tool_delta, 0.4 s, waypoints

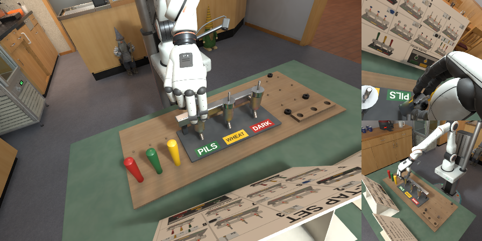R 2 366 401, 1 100 0, -7 0 -100, 30, tips 18 40 176, 35 90 178, 8 92 178, -14 59 80, -31 59 73. Base. Camera 518, -10 70 71, 99 14 0

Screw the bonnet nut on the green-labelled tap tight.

R500500500500500518485t510526493i497487496m500486495r499502499l501500500 B500500500
